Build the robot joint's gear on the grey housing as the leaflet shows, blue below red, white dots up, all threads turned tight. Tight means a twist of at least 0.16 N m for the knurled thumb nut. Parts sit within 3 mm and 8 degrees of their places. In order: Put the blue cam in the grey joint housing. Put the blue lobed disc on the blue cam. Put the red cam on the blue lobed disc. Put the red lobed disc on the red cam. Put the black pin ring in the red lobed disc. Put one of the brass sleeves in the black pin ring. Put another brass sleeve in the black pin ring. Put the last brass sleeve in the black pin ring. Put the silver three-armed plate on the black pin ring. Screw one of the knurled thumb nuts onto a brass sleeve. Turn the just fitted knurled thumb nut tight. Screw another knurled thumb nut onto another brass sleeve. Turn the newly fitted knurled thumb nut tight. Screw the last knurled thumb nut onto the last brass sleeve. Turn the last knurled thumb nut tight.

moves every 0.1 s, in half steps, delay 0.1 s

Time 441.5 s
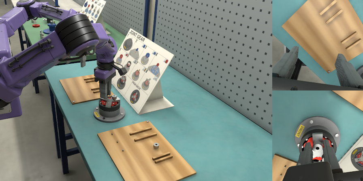C529 R475641489500600500529500596024e465552413 L433629541500600500592500461076e365576590

R500500498500326500500
R500500500500326500500
R500500500500326500500
R500500500500326500500
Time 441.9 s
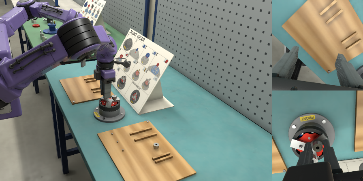C529 R475641489500600500443500582024e467554412 L433629541500600500592500461076e365576590

R500500500500326500500e504506496
R500500500500326500500
R500500500500326500500
R500500500500326500500
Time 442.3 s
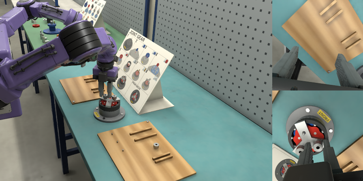C529 R475641489500600500402500518024e467555412 L433629541500600500592500461076e365575590

R500500500500326500500
R500500500500326502500
R498500500500326502500
R500500500500326500500
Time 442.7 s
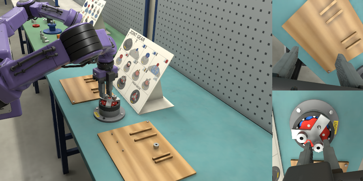C529 R475641489500600500425500434024e468557411 L433629541500600500592500461076e365575590

R500500500500326500500
R500500500500326500500
R500500500500326500500e500500500
R500500500500342500488
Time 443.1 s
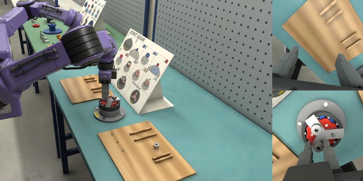C529 R475641489500600500516500401024e469558410 L433629541500600500592500461076e365575590

R500500500500424500500
R498500500500522500500
R498500500500606500500
R498500500500650500500
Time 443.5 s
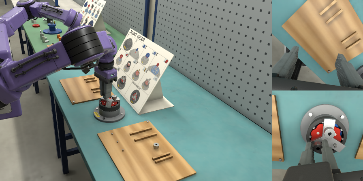C529 R475641489500600500565500424020e469558410 L433629541500600500592500461076e365575590

R498500500500666500490
R498500500500672500500
R498500500500674500500e494490505
R498500502500674500500
